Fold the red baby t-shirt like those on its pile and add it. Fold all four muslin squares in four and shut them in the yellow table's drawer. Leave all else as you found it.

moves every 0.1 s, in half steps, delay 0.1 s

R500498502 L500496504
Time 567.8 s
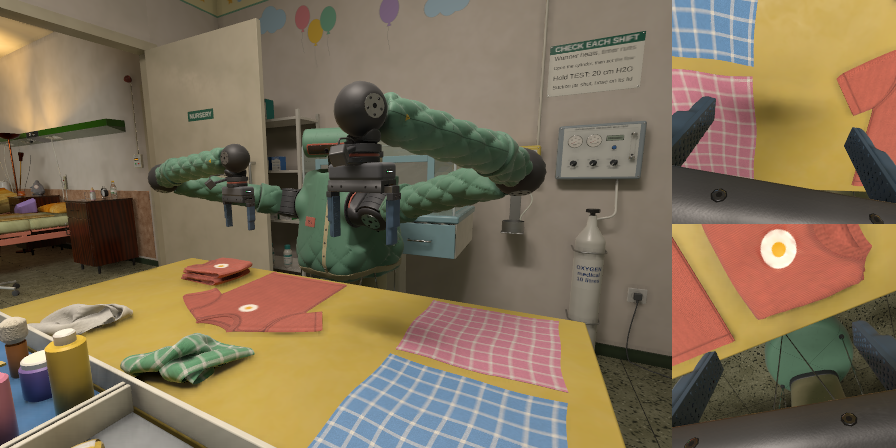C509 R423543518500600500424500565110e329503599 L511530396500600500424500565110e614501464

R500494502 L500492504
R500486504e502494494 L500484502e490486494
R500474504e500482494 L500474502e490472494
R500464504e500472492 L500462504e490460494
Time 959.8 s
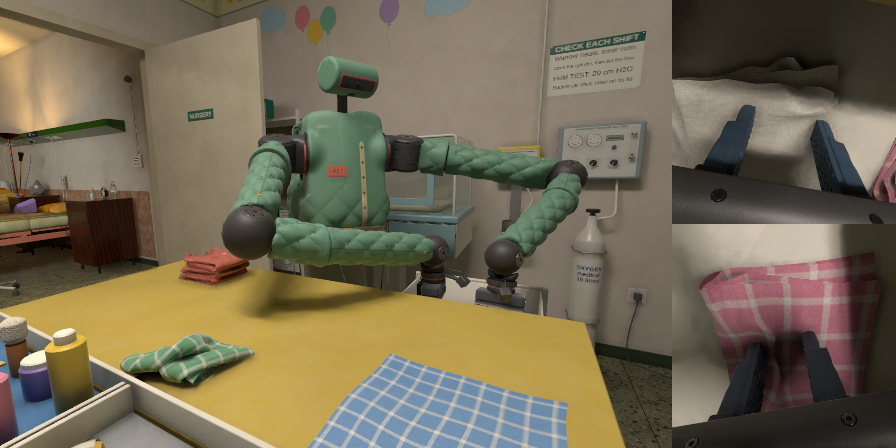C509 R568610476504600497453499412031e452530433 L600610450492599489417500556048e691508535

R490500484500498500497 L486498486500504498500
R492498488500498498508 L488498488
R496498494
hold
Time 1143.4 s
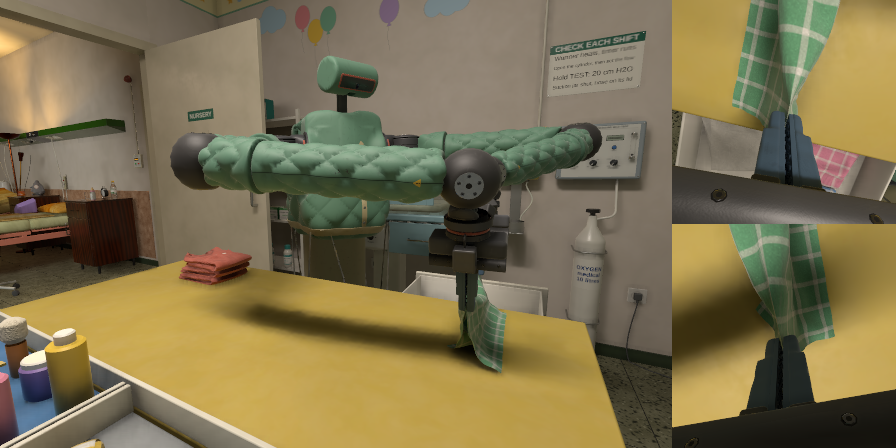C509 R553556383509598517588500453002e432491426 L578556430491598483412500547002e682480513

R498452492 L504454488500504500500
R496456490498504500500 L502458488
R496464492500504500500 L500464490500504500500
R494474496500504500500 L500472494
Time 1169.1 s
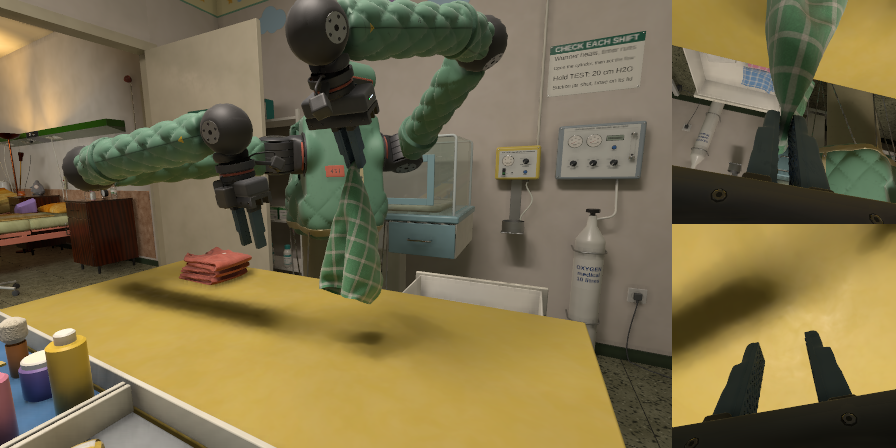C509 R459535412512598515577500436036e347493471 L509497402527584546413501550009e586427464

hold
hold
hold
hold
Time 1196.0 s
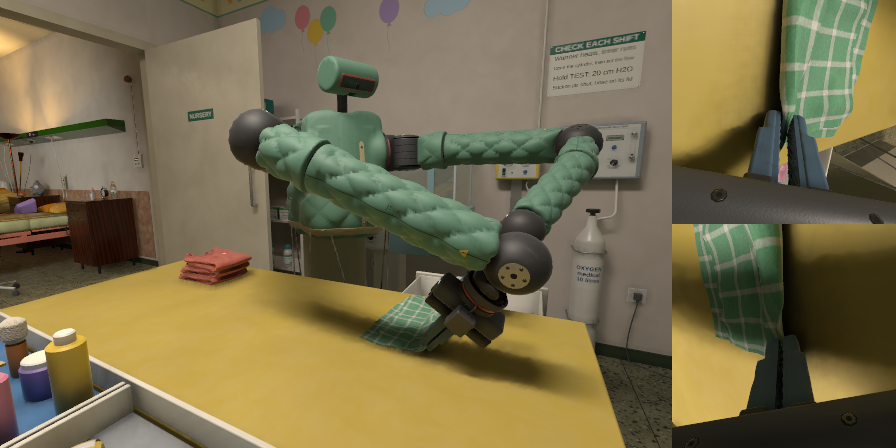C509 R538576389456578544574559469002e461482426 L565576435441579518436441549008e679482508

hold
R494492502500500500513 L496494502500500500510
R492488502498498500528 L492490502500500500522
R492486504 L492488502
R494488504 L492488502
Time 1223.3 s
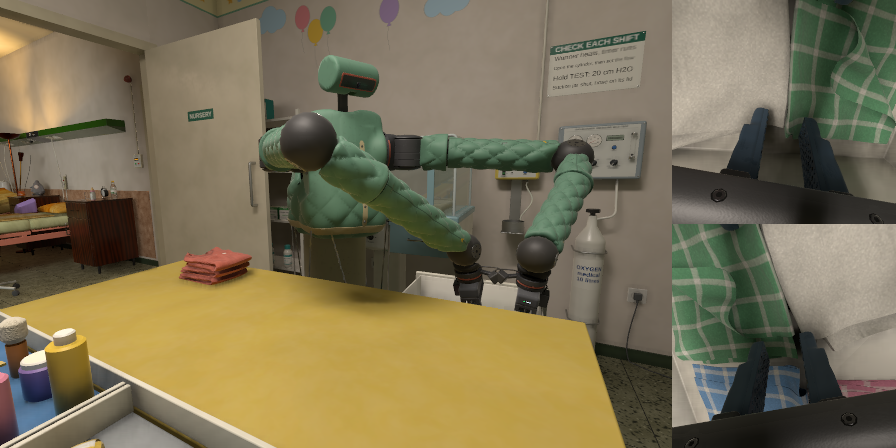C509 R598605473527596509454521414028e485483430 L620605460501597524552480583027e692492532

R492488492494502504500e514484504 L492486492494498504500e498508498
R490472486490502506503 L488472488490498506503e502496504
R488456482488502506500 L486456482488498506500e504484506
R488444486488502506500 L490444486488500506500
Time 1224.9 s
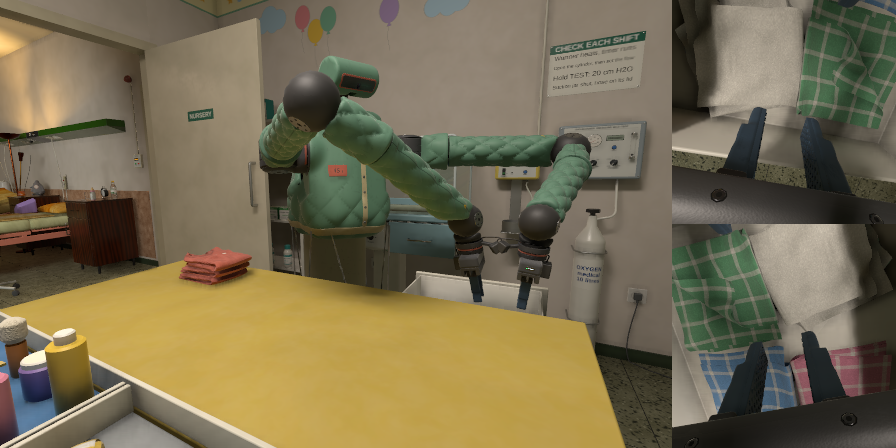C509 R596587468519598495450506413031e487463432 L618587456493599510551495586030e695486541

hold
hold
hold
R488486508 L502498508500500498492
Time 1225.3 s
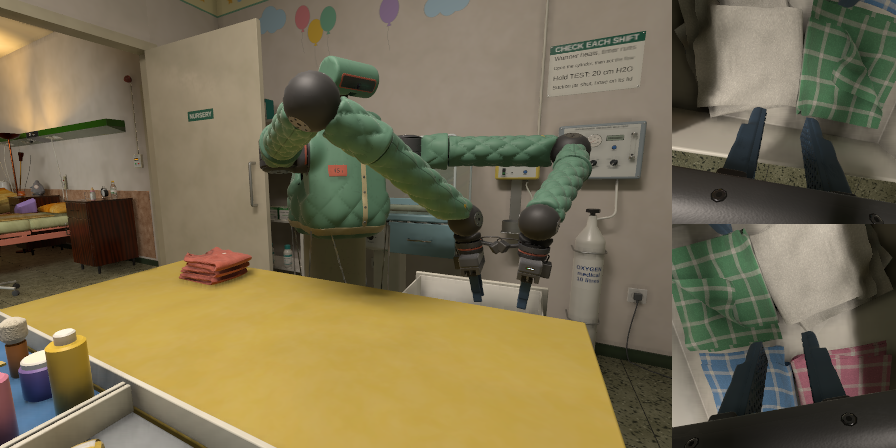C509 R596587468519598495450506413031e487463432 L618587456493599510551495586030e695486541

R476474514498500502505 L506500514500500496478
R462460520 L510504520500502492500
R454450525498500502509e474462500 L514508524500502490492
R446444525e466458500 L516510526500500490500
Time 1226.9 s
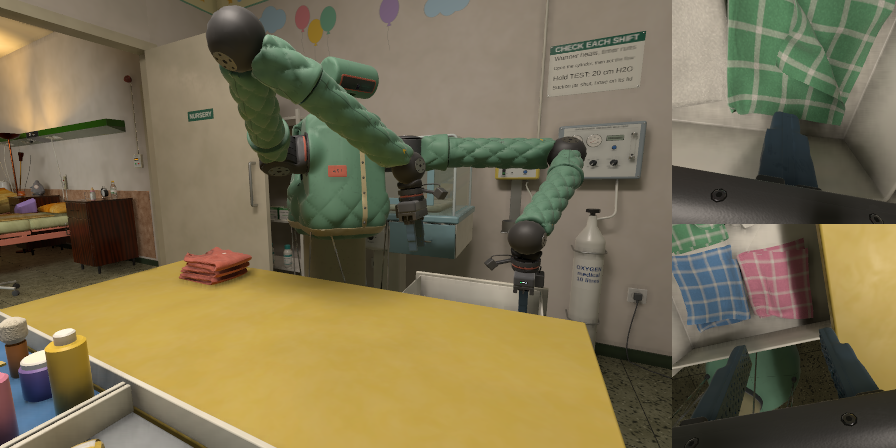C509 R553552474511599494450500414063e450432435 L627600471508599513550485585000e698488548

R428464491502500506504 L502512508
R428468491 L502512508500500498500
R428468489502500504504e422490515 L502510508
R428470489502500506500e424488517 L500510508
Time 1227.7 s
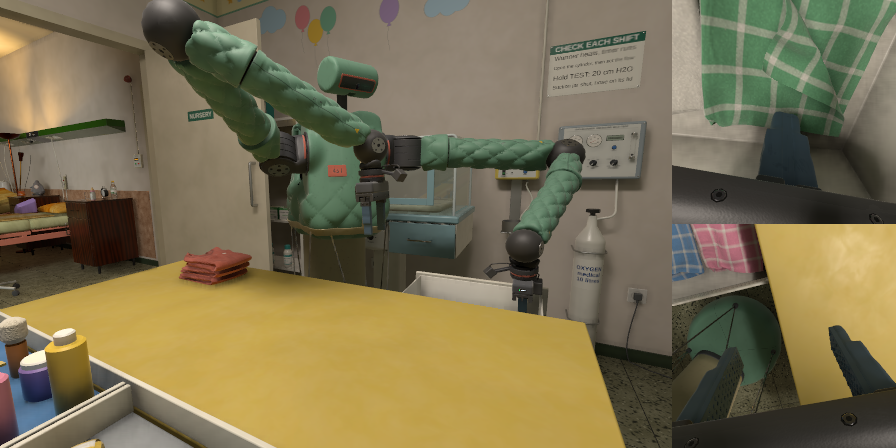C509 R524539469504600497450500414077e416424443 L629606473510599512550485585000e698490549

R428478485e426506525 L498506504
R436480485502500504500e432506525 L498506502
R444484487502500504503 L498504502
R460490490
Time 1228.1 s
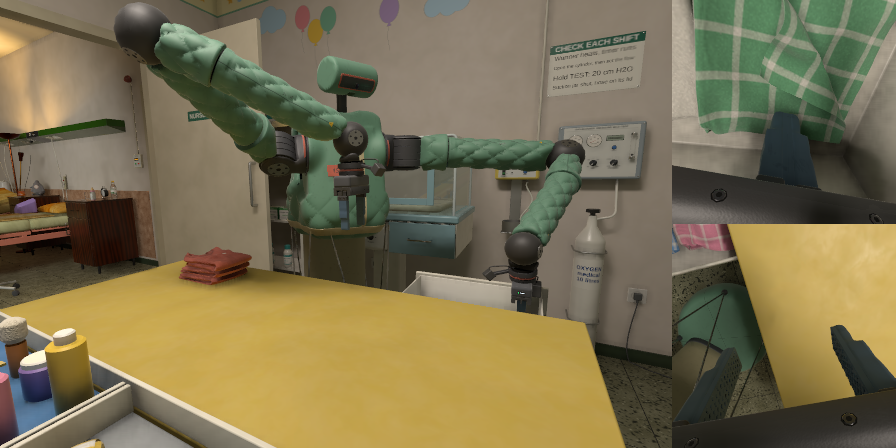C509 R510535465501600499450500414080e399424450 L629607474510599512550485585000e698491549

R472492494500500502500
R484496498500500502500 L500498502
hold
R498498502
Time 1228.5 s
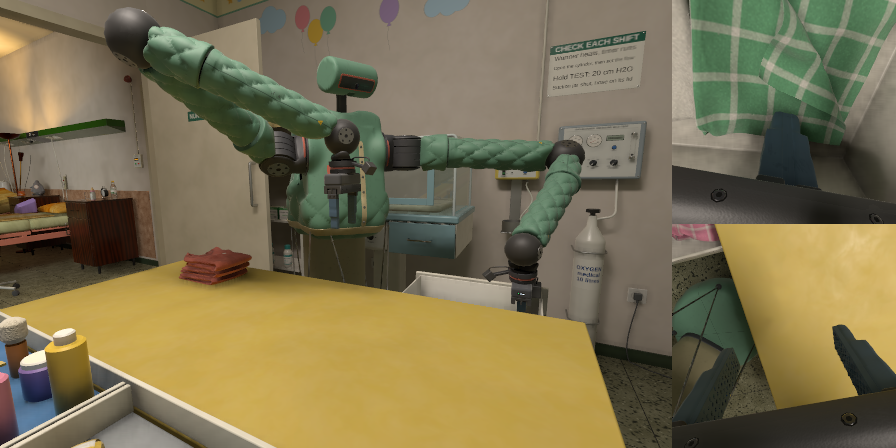C509 R505535464500600500450500414080e392425453 L629608474510599512550485585000e698491549

L498496500
hold
hold
hold
R498498500 L498496500
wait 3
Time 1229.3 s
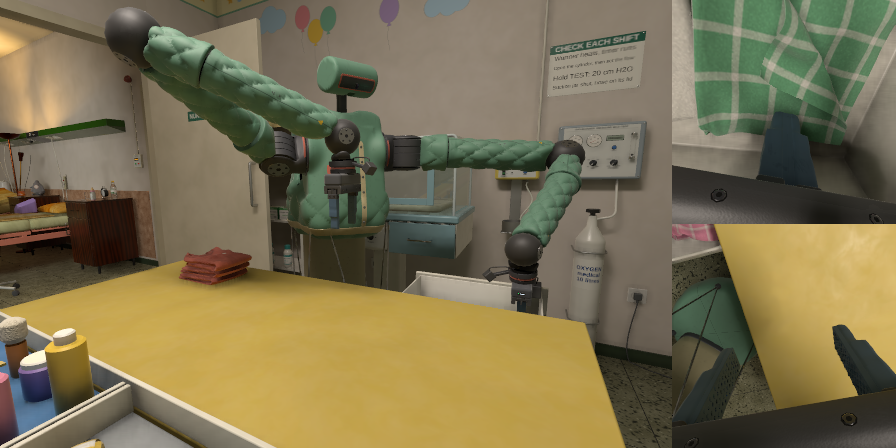C509 R505534464500600500450500414080e392425453 L629608474510599512550485585000e697491549

L494498504500500498500
L490498508
L484500512502498498500
L480500516502498498500
L478500518504500498500
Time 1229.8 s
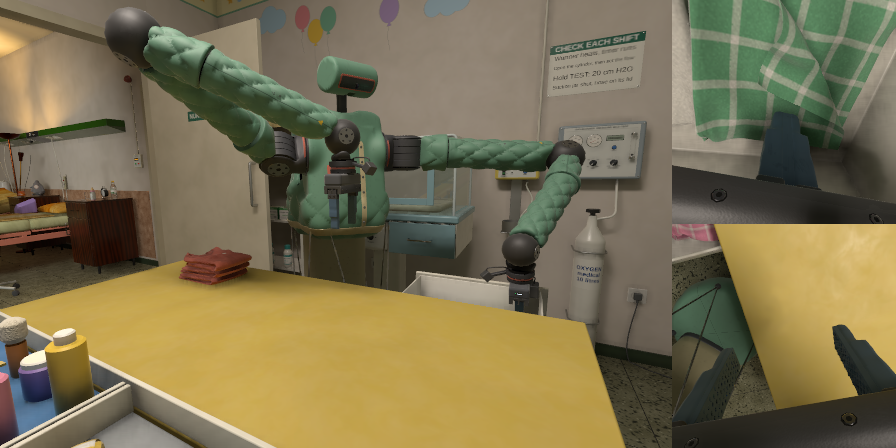C509 R505534464500600500450500414080e392425453 L627608475511599512549484585000e697492548

L480498520504500496500
L482498520504500496500
L482498522504500498500
L482496522504500498500
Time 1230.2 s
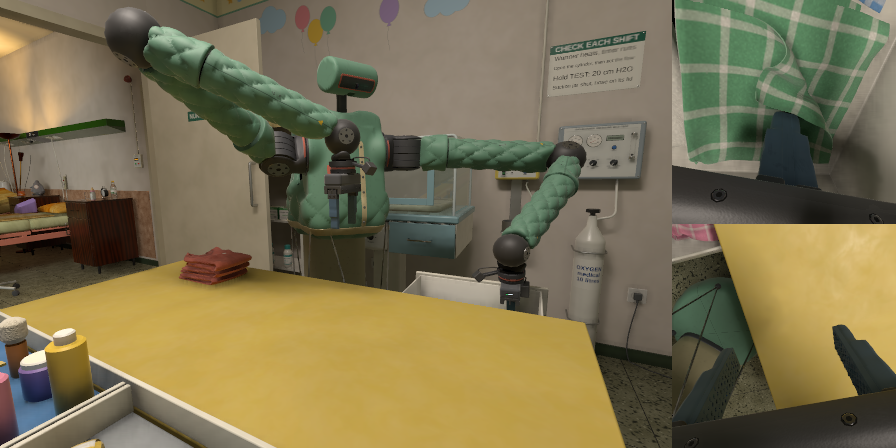C509 R505534464500600500450500414080e392425453 L623609479513598515549480585000e697493546

L484496522504500498500
L486496522504500498500
L486498522504500498500
L484496522504500496500e494500480
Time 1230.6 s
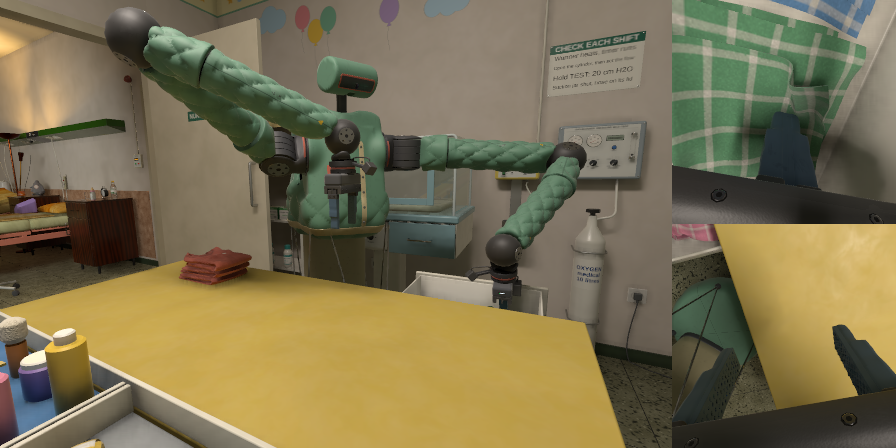C509 R505534464500600500450500414080e392425453 L620609483515597518548477584000e696493545

L486496524504500496500e492498478
L486496524504500498500e496500486
L488498524504500498500
L488498520504500498500
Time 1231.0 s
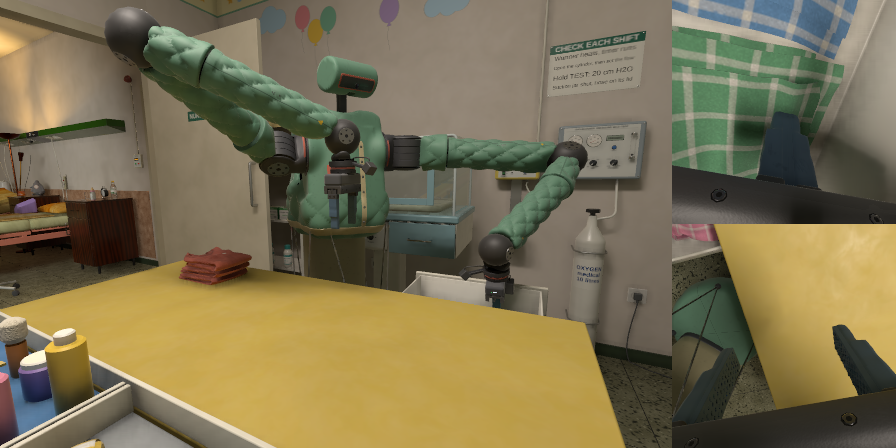C509 R505535464500600500450500414080e392425452 L618608488517596521548474584000e696493543

L490498518504498498500
L492498514
L494496510502500498500
hold
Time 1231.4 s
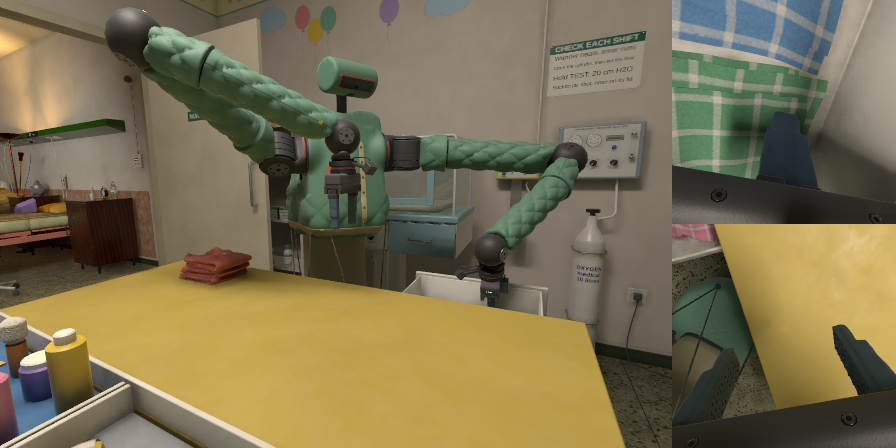C509 R505534464500600500450500414080e392425453 L616609492517596523547471583000e696494543

hold
hold
R498496502 L498494502
R498486502e506490494 L498486502e498490492
R496472502e506476494 L498472502e498474492
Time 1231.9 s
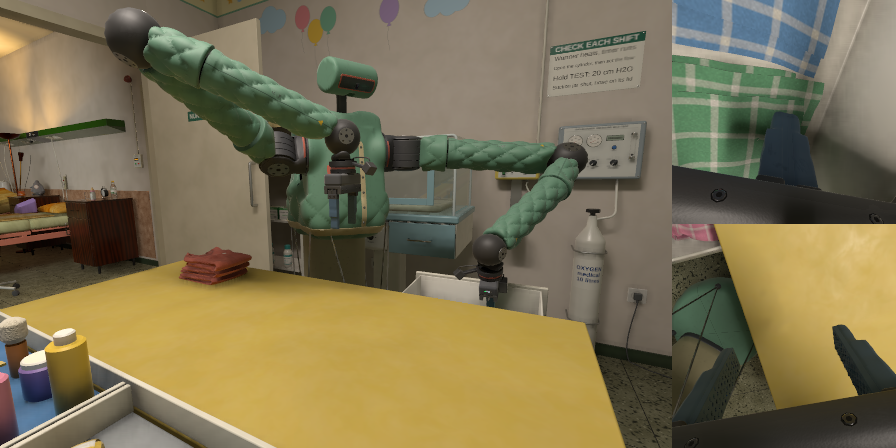C509 R505534464500600500450500414080e392425453 L616608492518595524547470583000e695494542

R496458502e506464494 L498458500e496460490
R496450502e504460496 L498450502e498456492
R498440502e502454498 L498438500e500450496
R498440502e502456498 L498438502e500450498
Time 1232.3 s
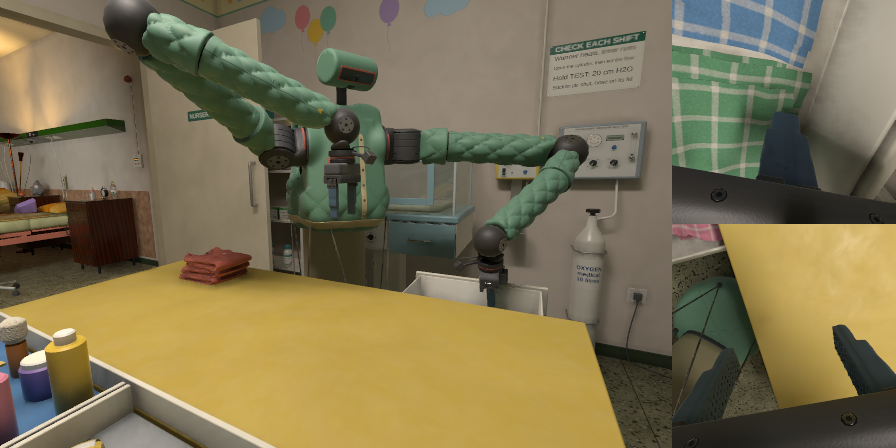C509 R505527464500600500450500414080e392417453 L616601492518595524547471583000e695486542

R498446502e504458496 L498446502e498452494
R498452502e504460496 L498452502e498456492
R498456500e506464494 L498456500e498460490
R498456500e504464494 L498454500e498458492
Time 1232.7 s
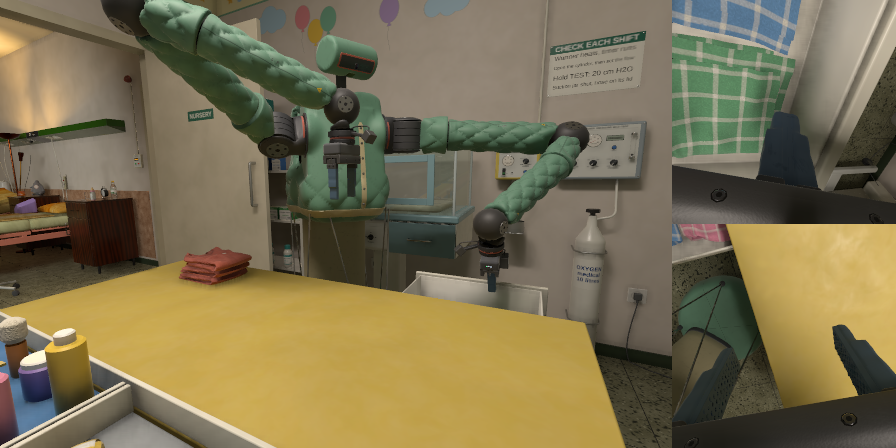C509 R505515464500600500450500414080e391406453 L616589492518596523547471583000e696476543

R498456502e504462494 L498454502e498458492
R496454502e504462494 L498454502e498458492
R496452502e504462494 L498452502e498456492
R498454502e506462494 L498454502e496456490
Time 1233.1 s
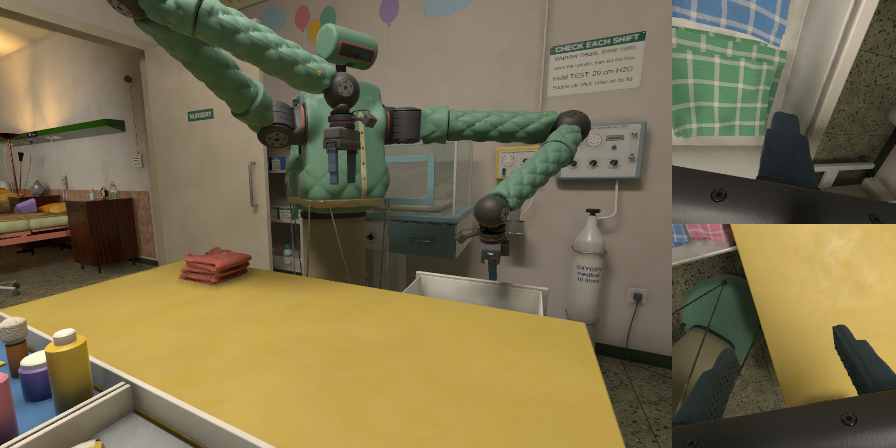C509 R505506464500600500450500414080e391397453 L616580492518595524547471583000e696467543

R498458502e506462494 L498456502e496458490
R498468502e508468490 L498466502e496464488
R498478502e508480490 L498478502e496474488
hold
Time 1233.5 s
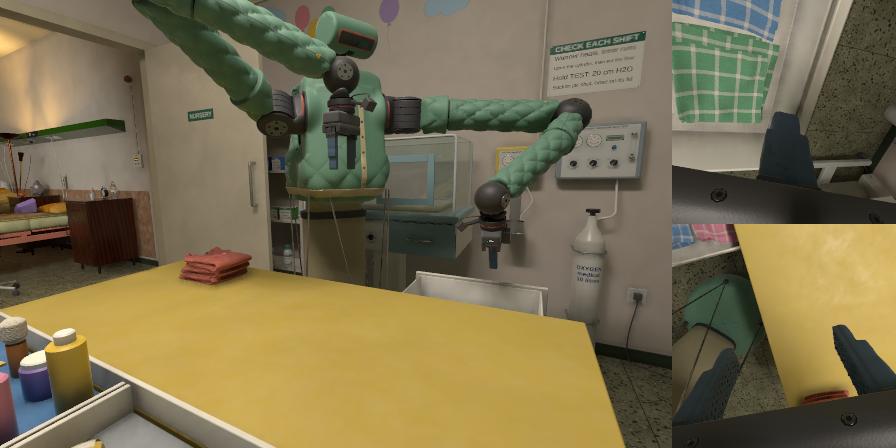C509 R505498464500600500450500414080e392388453 L616572492518595524547471583000e696458543

hold
hold
hold
hold
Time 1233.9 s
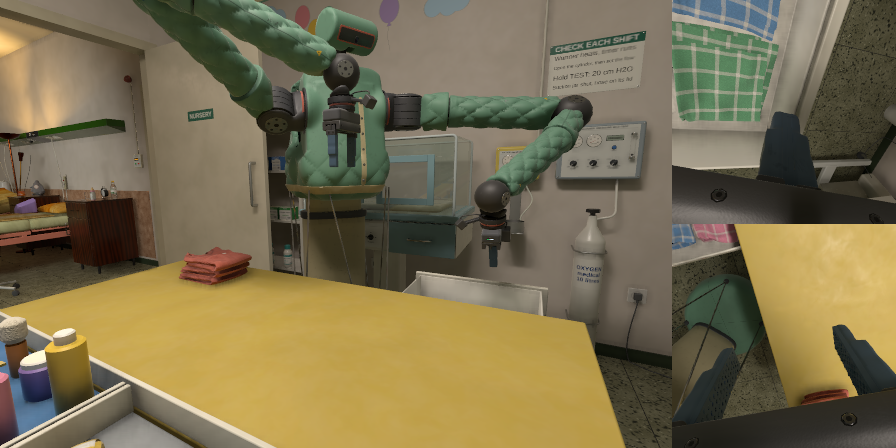C509 R505497464500600500450500414080e392387453 L616571492518595524547471583000e695456542

L502496514494500504510
L506496526488500510511
L513498544480502514500
L517500552474502518514
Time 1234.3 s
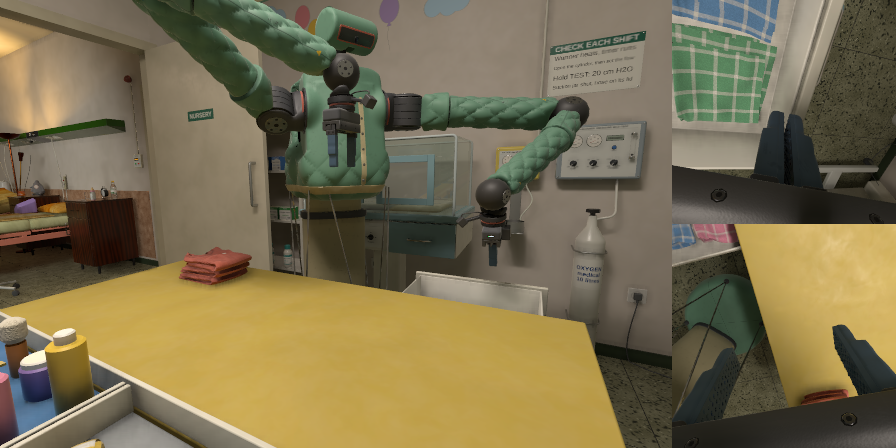C509 R505497463500600500450500414080e392387453 L617571495514597518548477585011e697456549

L515504556472500520500
L511506554470500520505e514508642
L509508550470500520500
L509510548470500520504
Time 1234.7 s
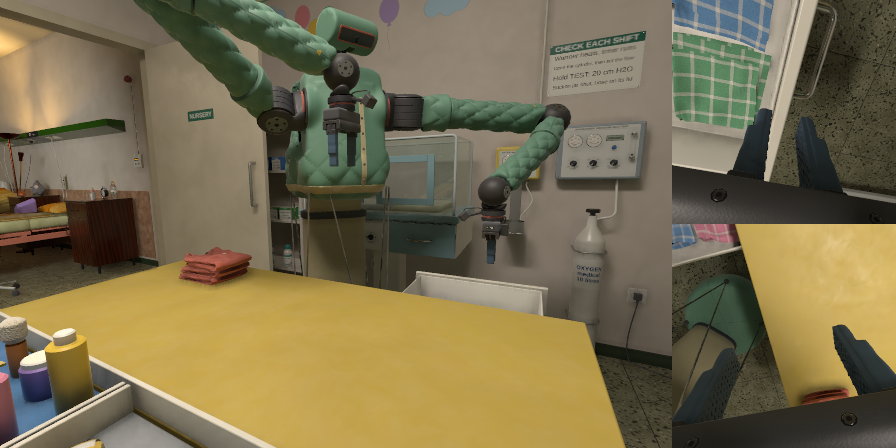C509 R505497464500600500450500414080e392387453 L620573506500600498550502586022e702457577

L505516546470500520500
L505524546470500518503
L503534546470500518500
L498540542470500518500
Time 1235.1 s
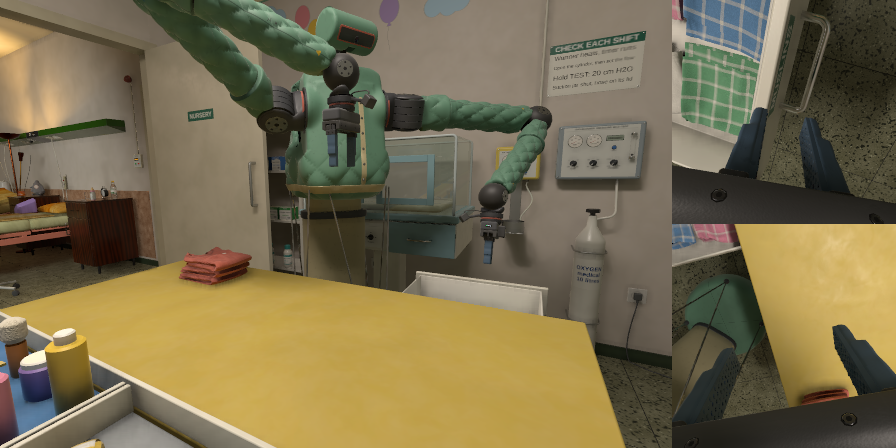C509 R505497464500600500450500414080e392387453 L622577516486596477548527583029e701454603

L496546534470500518500
L492548522472500516500
L490546512476500514500
L490540506482500510500
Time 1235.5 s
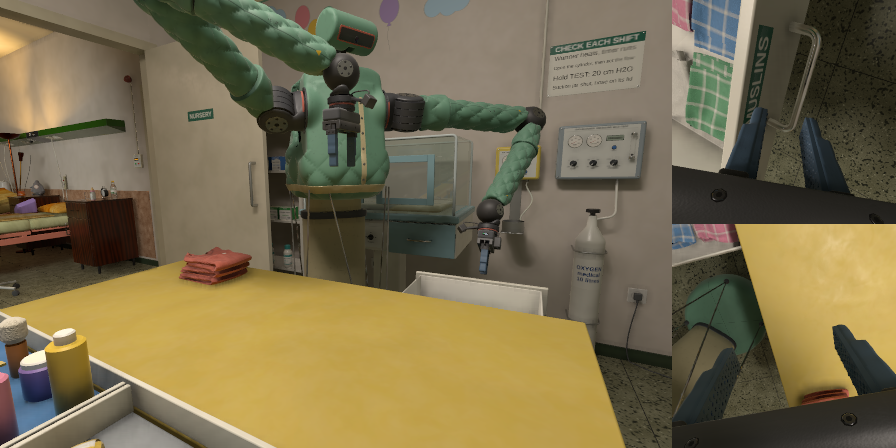C509 R505497464500600500450500414080e392387453 L621587522474587458544549575029e700453610

L492538504484500508500
L492528504490500506500
L496512504
hold
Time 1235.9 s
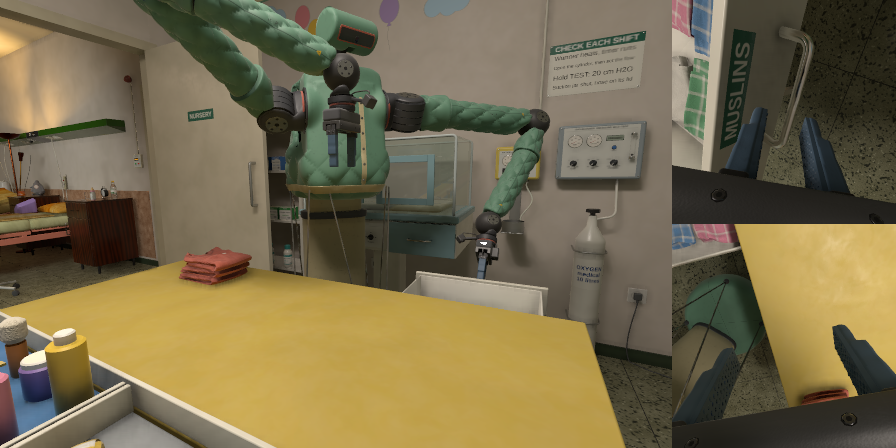C509 R505497463500600500450500414080e392387453 L620595522469581451540558571029e701457605

hold
L496504502498500502500
L496514500494500502500
L494526498492500502500
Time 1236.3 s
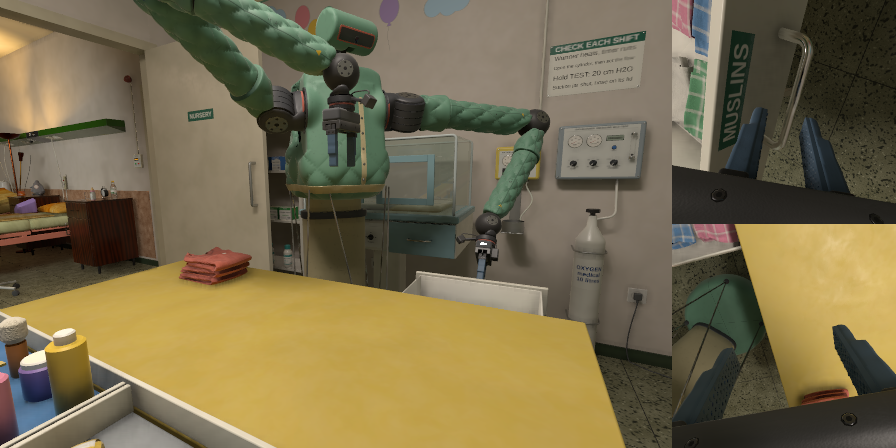C509 R505497464500600500450500414080e392387453 L620596523468580450540559570029e701457605

L492532496492498504500
L486534492
L484530488496500502500
L484524484
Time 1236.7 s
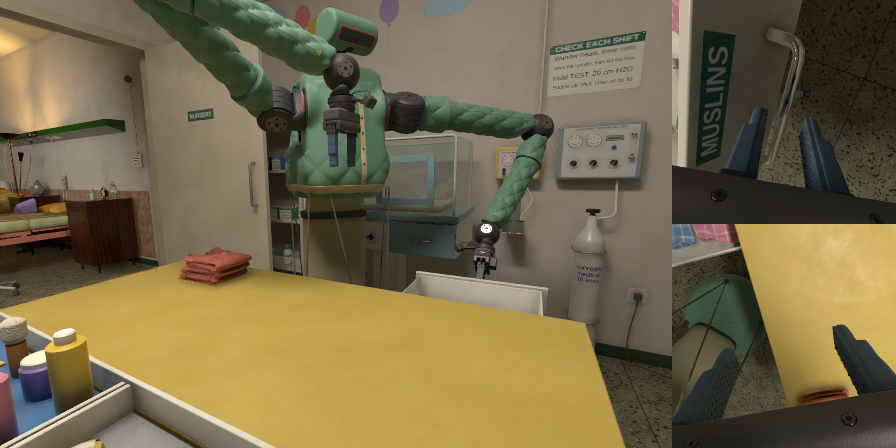C509 R505497464500600500450500414080e392387453 L618603521467577446538563568029e701462599

L488518484498500500500
L488510486
L492504490
L496500496
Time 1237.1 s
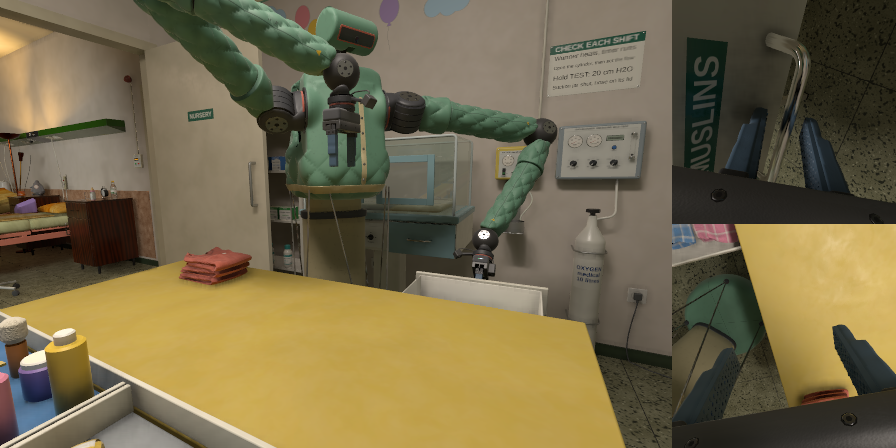C509 R505497464500600500450500414080e392387453 L616607518467577445538564567029e701467593

hold
L498498502500500500471
hold
hold
hold
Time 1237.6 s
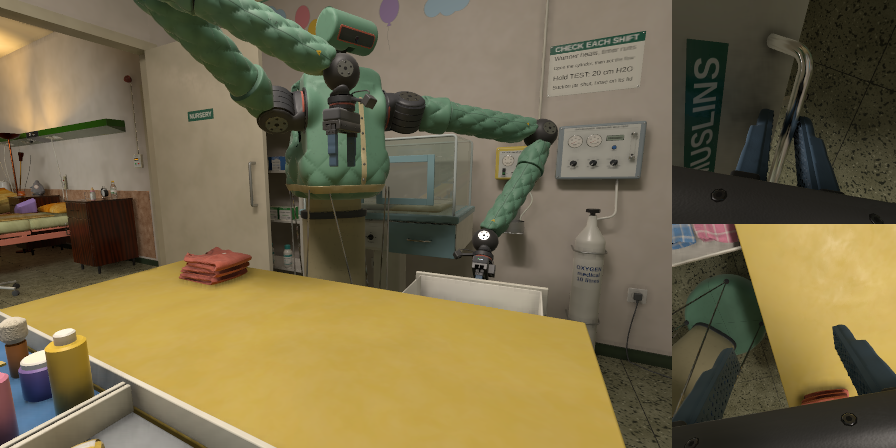C509 R505497464500600500450500414080e392387453 L615607518467577445538564567011e701468592

hold
hold
R496498502
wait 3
L494494492
L488494482
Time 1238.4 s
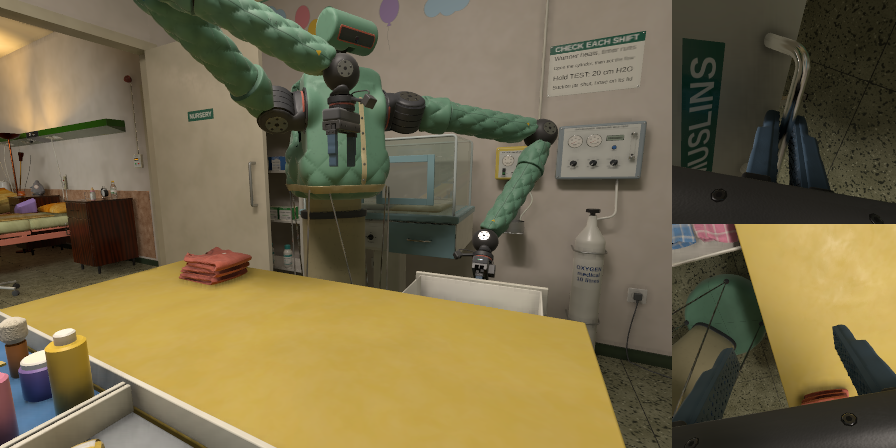C509 R505497464500600500450500414080e392387453 L616607518467577445538564567009e701468592

L482494470
L476494460
L473494456
L471494454
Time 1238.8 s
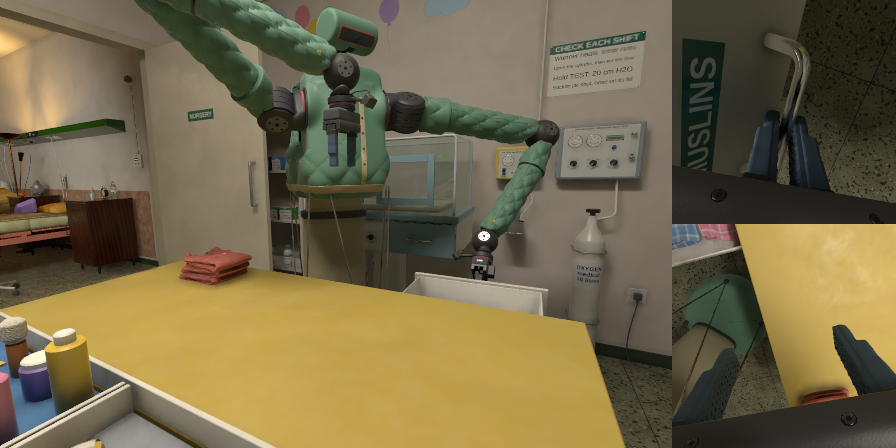C509 R505497464500600500450500414080e392387453 L613607514467577446538563567009e701469588

L473494456
L473494456
L474494458
L474494458
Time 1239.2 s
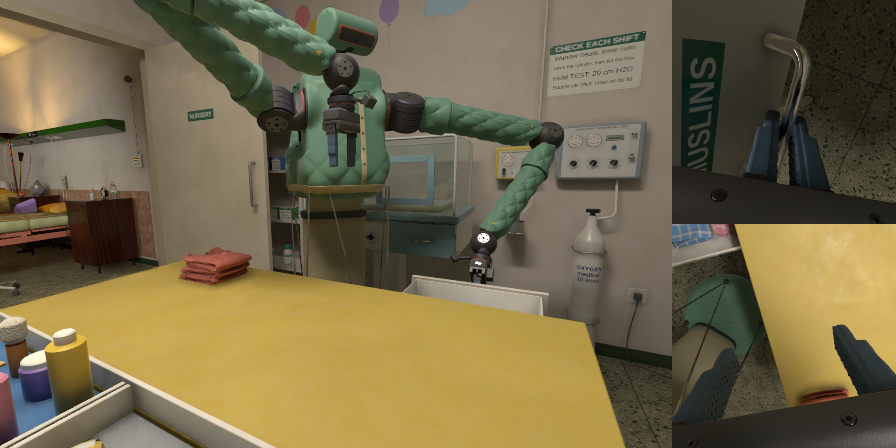C509 R505497464500600500450500414080e392387453 L609607506467577446538563567009e700472580

L471494456
L471494456
L473494456
L473494456
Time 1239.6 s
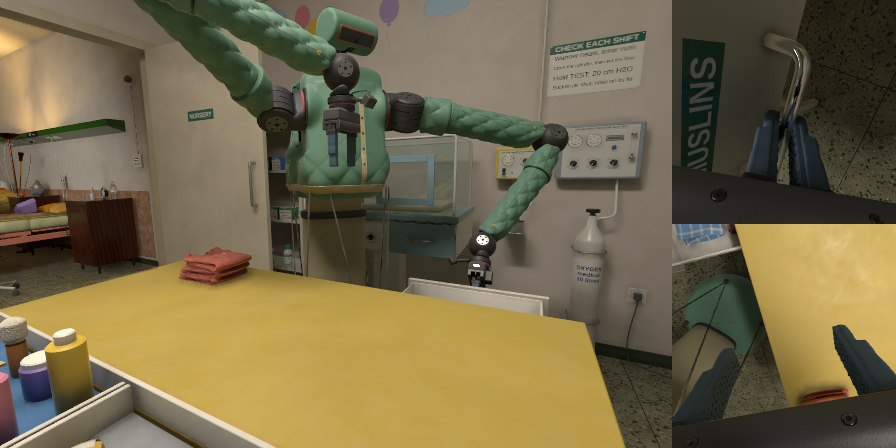C509 R505497464500600500450500414080e392387453 L605607499467577446538563567009e699475572

L473492456
L473492456
L474492458
L474492458
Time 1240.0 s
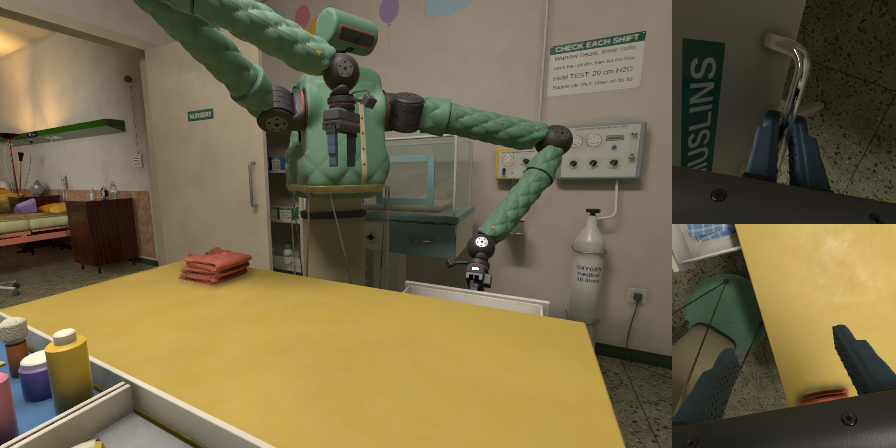C509 R505497464500600500450500414080e392387453 L600607492467577446538563568009e698477565

L473492456
L471492456
L471492456
L474492458
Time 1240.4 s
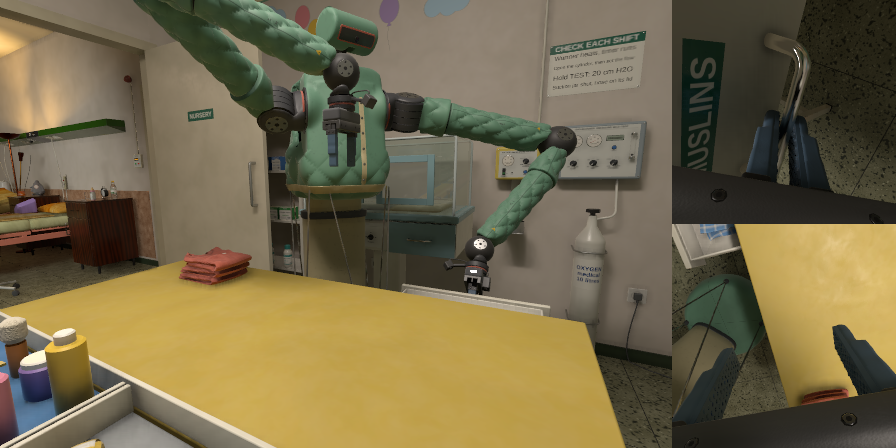C509 R505497464500600500450500414080e392387453 L596607484467577446538563568009e696479557

L473492456
L473492456
L471492456
L474492458
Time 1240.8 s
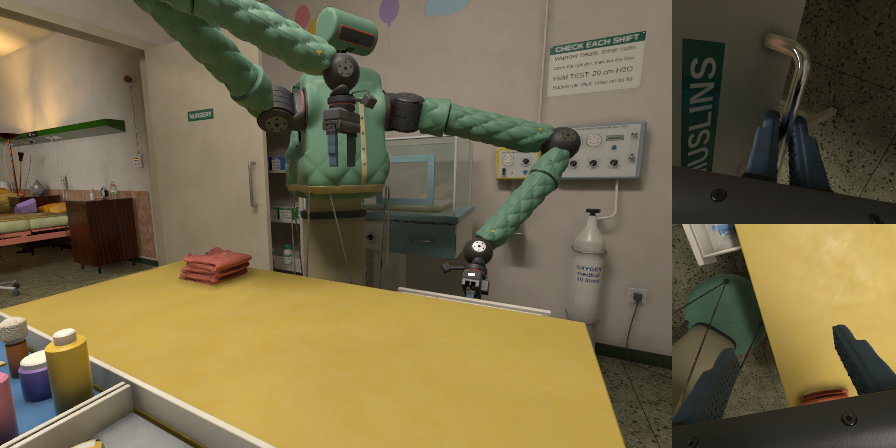C509 R505497464500600500450500414080e392387453 L592607477467577446538563568009e693480549

L474492458
L471492456
L471492456
L471492456e481506454
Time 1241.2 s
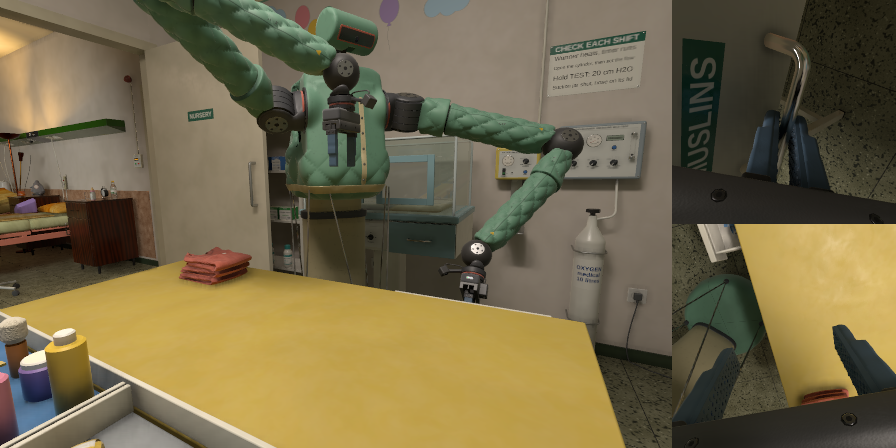C509 R505497464500600500450500414080e392387453 L588607470467578446538563568009e690482541

L471492456e481504454
L474492458e479506456
L474492458e480506458
L474492458e480506458
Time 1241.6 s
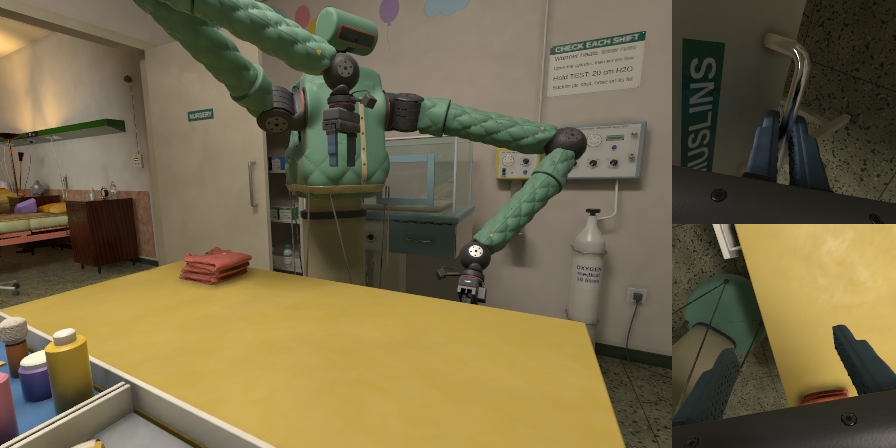C509 R505497464500600500450500414080e392387453 L583607462467577446538563567009e687482533

L476492462e480506462
L478492466e482508468
L482490474e486504474
L486490480e490502480
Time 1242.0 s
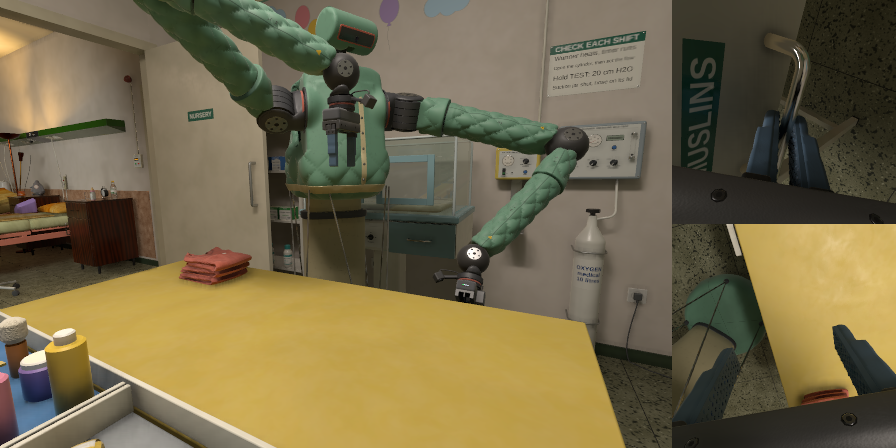C509 R505497464500600500450500414080e392387453 L579607456467577446538563567009e684483527

Le492502486
L492490490
hold
hold
L492490490496500502500
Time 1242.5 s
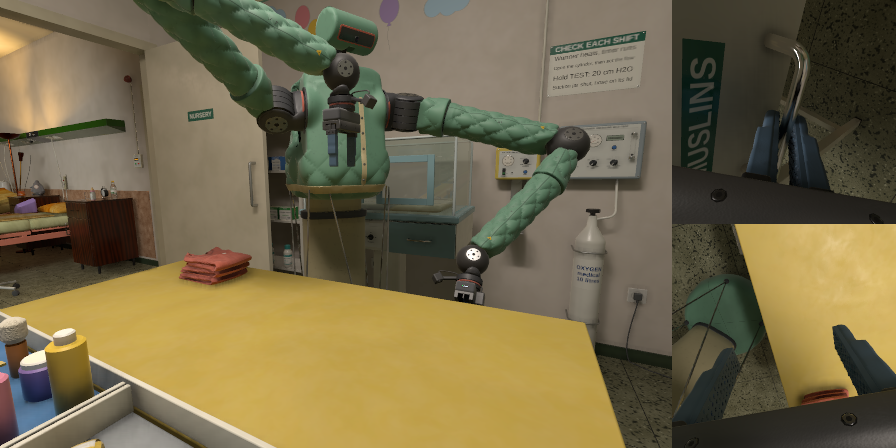C509 R505497464500600500450500414080e392387453 L578607454467577446538563567009e683483525

L490490486
L486490482496500502500
L486490482
L486490484496500502500
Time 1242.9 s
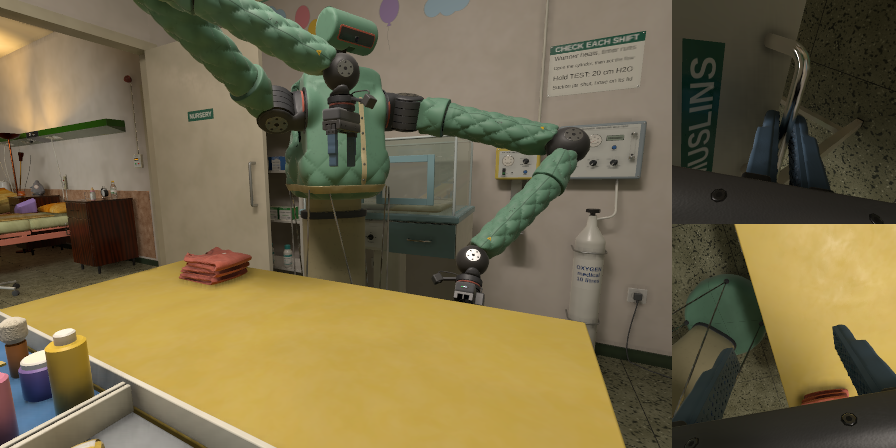C509 R505497464500600500450500414080e392387453 L578607453467577445538564567009e683483524

L488490484
L488490484
L488490484
L488490484
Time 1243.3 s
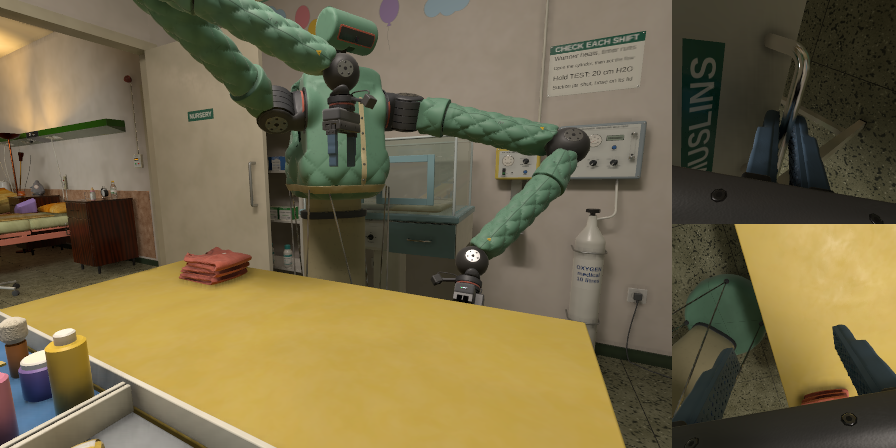C509 R505497464500600500450500414080e392387453 L577607451467577445538564567009e682484523

L488490484
L488490484
L488490484
L488490484
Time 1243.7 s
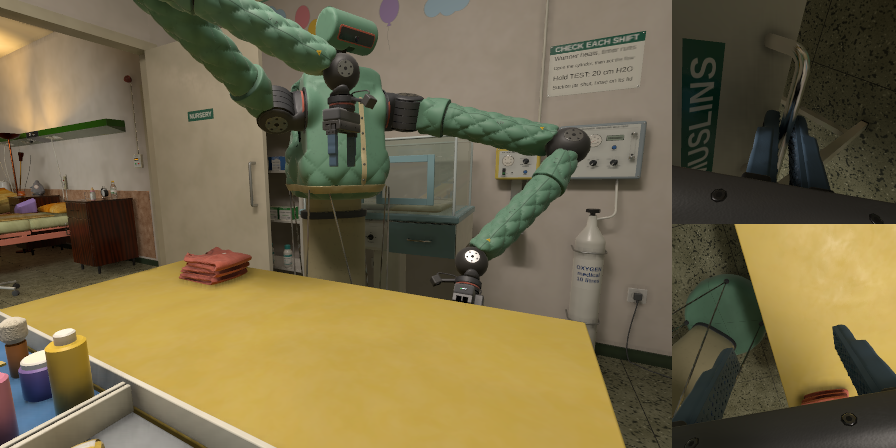C509 R505497464500600500450500414080e392387453 L576607449467577445538564567009e681484521

L488490484
L498494502498500500500
hold
hold
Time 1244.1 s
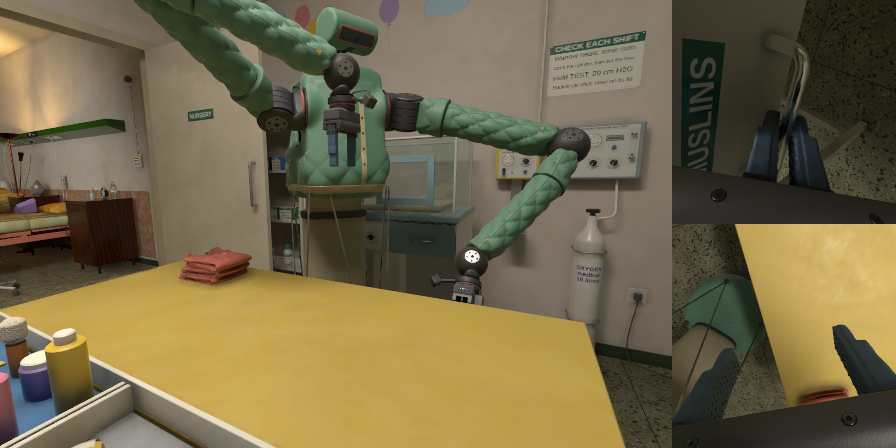C509 R505497464500600500450500414080e392387453 L576607449467577445538564567009e680484521

hold
hold
hold
L496492500498500502520
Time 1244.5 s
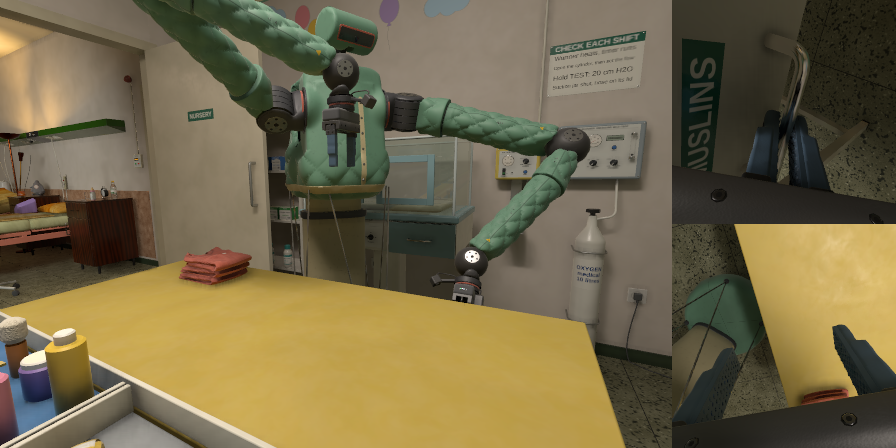C509 R505497464500600500450500414080e392387453 L576607449467577445538564567009e681484522

hold
L498492502
hold
hold
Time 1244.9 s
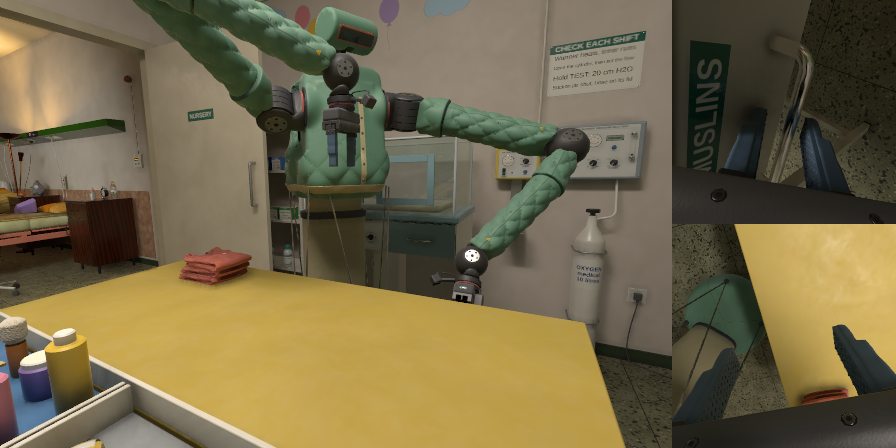C509 R505497464500600500450500414080e392387453 L575606449466576444537565566029e681484522

hold
L500494504
L506484512
L512470522500500500505
L518456532
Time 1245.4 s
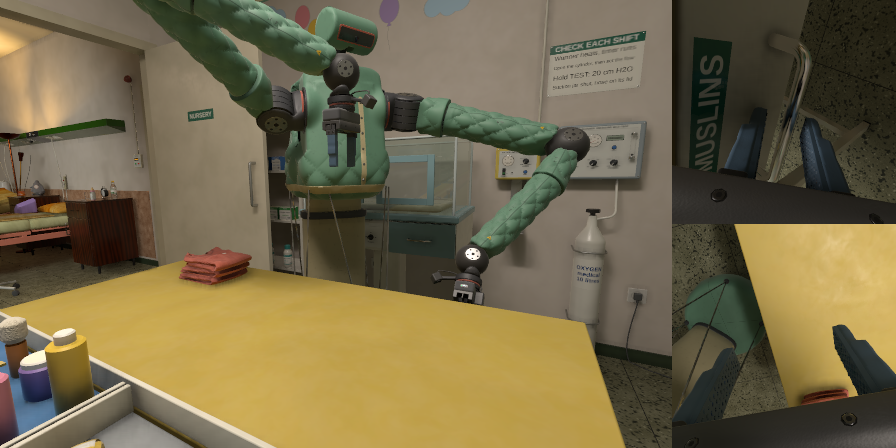C509 R505497464500600500450500414080e392387453 L577605450466576444537565566029e682483524

L522450538500500500516
L524448542502500500500
L524446542504500500511
L524446540506500498500e524462540
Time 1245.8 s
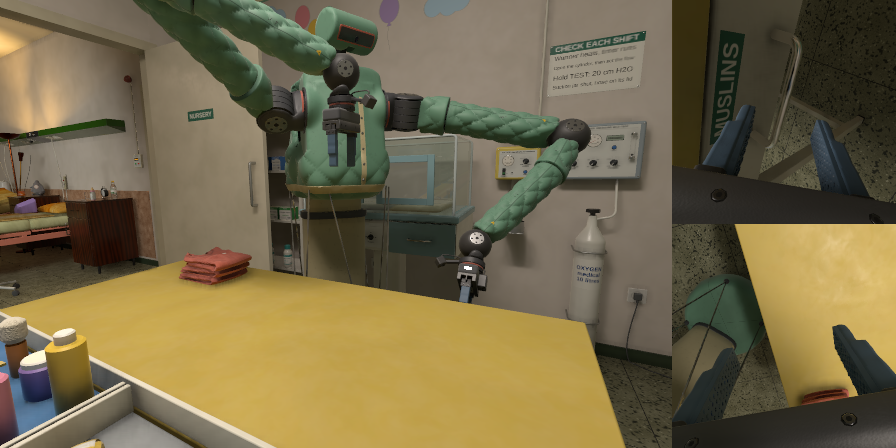C509 R505497464500600500450500414080e392387453 L582595458466576445537565567057e688476532

L524446540506500496508e527470552
L524446540508500494500e525472554
L522448538510500494500e518466540
L518454536510500494500e516468534
